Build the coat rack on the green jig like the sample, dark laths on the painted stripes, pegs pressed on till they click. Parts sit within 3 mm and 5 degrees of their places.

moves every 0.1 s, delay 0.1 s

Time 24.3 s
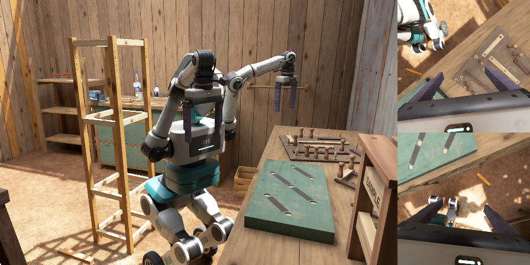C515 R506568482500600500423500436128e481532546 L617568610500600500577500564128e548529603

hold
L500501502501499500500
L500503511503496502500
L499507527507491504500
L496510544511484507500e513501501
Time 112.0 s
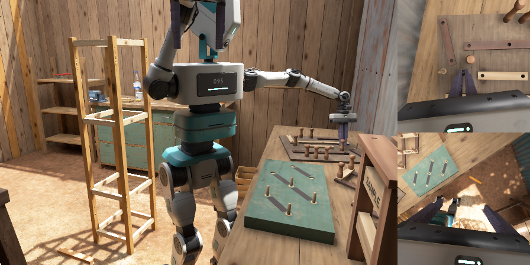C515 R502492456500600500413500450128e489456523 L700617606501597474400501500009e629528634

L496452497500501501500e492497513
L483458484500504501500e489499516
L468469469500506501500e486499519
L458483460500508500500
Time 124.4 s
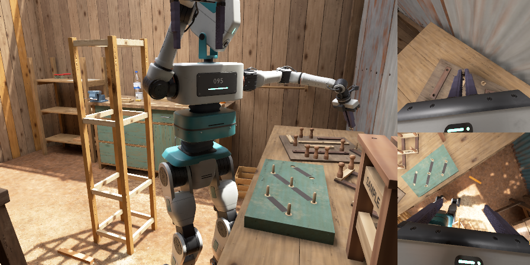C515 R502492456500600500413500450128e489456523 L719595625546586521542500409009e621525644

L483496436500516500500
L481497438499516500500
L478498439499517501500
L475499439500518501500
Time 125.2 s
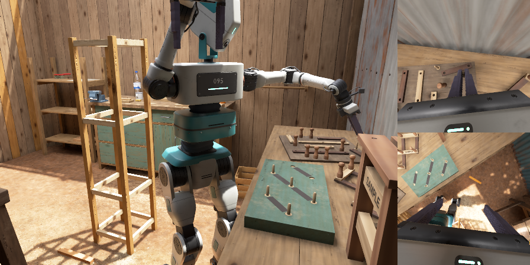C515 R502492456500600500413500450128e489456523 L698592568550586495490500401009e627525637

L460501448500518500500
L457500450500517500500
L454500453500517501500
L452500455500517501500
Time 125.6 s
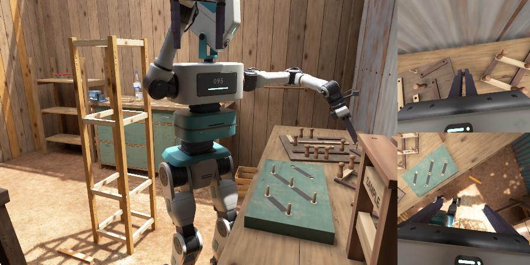C515 R502492456500600500413500450128e489456523 L680592545547586482464501407009e631526631

L450501457500517500500
L448500460500517500500
Re500500500 L446500462499517501500e509501477
L444501465499516501500e509499474
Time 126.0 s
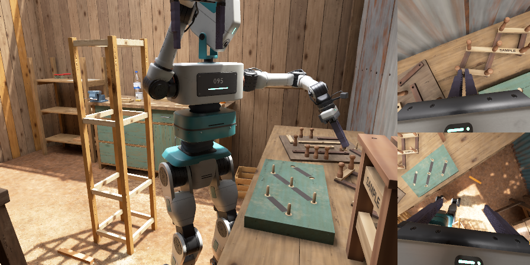C515 R502492456500600500413500450128e489456523 L661592529542586473444501417009e635529622

L443501467500516500500
L442504470501516501500
L442506472500515501500
L443510476500514500500
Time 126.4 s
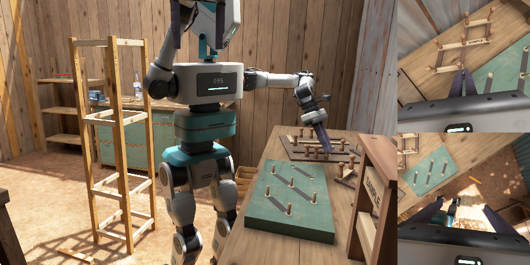C515 R502492456500600500413500450128e489456523 L633593513533587462424501435009e639529609

L448516480500513500500
L458521484500510501500e501510470
L474524491499506501500e499509481
L488523496499503501500e499508492
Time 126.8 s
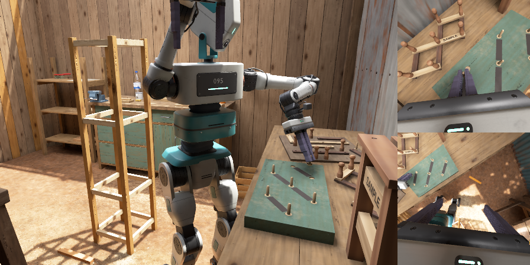C515 R502492456500600500413500450128e489456523 L614600505527587458415501448009e640534594

L496515499
hold
hold
L500500501
L501500500501500500500
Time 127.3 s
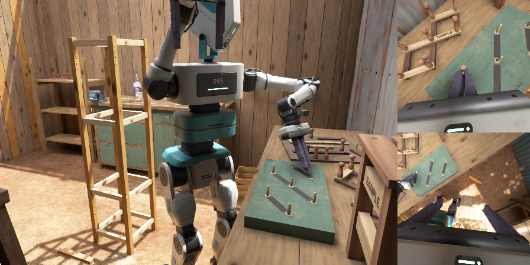C515 R502492456500600500413500450128e489456523 L610606504525587456413500450009e640536591

L504501494504500501500
L507501487506500503500
L508503484507500504500
L508504485507500504500
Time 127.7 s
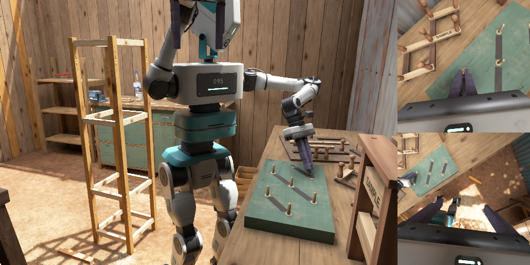C515 R502492456500600500413500450128e489456523 L613607500522590462414500450009e640535588

L505506491504500503500
L502506497
L501507500
L500507500
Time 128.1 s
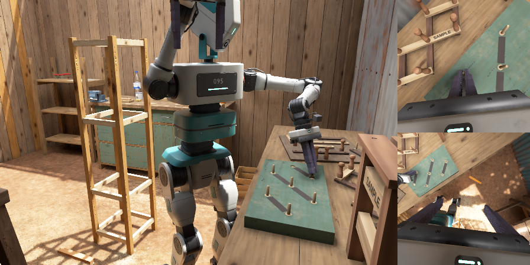C515 R502492456500600500413500450128e489456523 L614609497519592467413500450009e639536584

L500505498
L501503498498500498500
L501503500493500496500
L500503502490500494500
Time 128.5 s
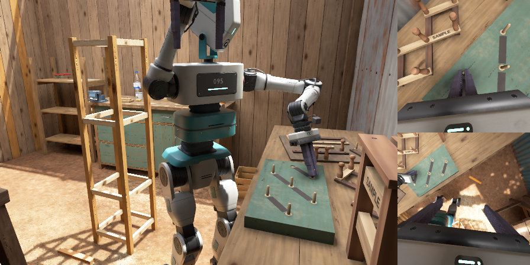C515 R502492456500600500413500450128e489456523 L614611497521591465413500450009e639537583

L500502501493500496500
hold
L501501500500500500500
hold
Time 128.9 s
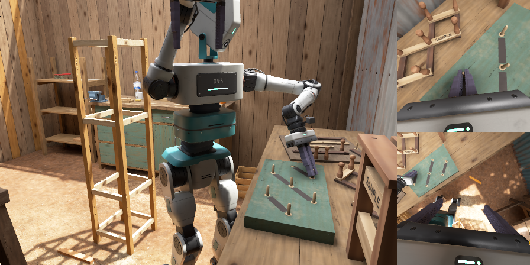C515 R502492456500600500413500450128e489456523 L614612497525587457413500450009e639539587

hold
L501501500500500500517
hold
hold
hold
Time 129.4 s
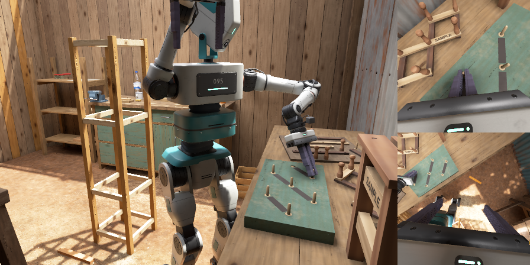C515 R502492456500600500413500450128e489456523 L614612497525586456413500450012e639539587

hold
hold
L499498500
L499487500
L501474501e502486503
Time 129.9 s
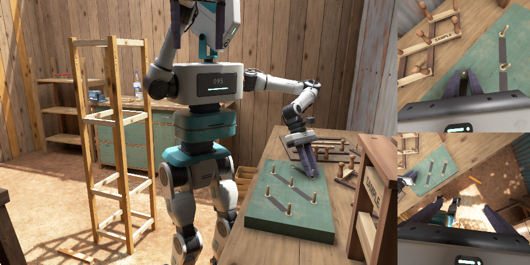C515 R502492456500600500413500450128e489456523 L615612497525586457413500450026e639539587

L509466509500498500500
L518466519501495500500
L529476532501492501500
L539488541501490501500
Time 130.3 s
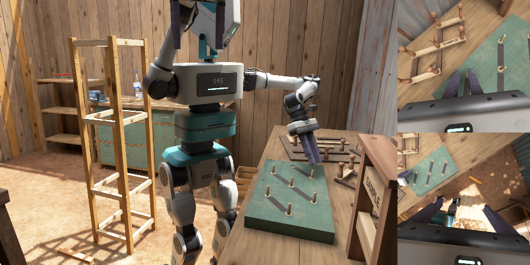C515 R502492456500600500413500450128e489456523 L618599501527587458415500447026e640532593

L543496546501489501500
L543499547501489501500
L543500547501489500500
L544500547501489500500
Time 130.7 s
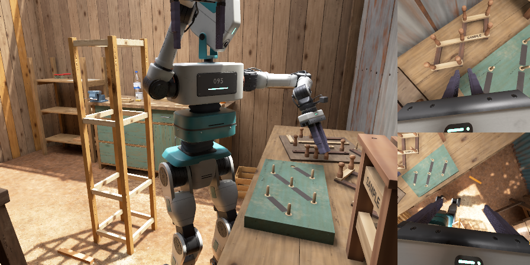C515 R502492456500600500413500450128e489456523 L636595521531588463425499434026e637529617

L544500547501489501500
L543500547501489501500
L543501547501489500500e480497532
L543501547501488500500e480499527
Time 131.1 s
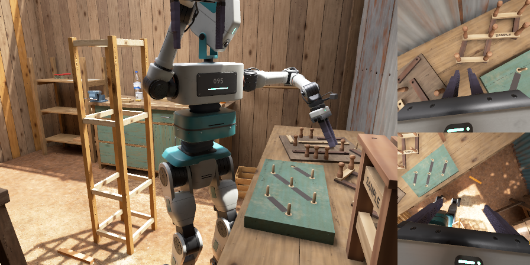C515 R502492456500600500413500450128e489456523 L655595541536588470436499423026e627526636

L543500547501488501500e482500523
L543500547501489501500
L543500547501489501500
L543500547501489500500
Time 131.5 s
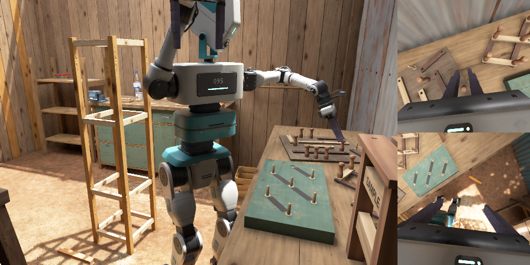C515 R502492456500600500413500450128e489456523 L673595562539589477450499413026e619525647

L543500547501489500500
L543500547501489501500
L543500547501489501500e500504501
L541501546501489500500
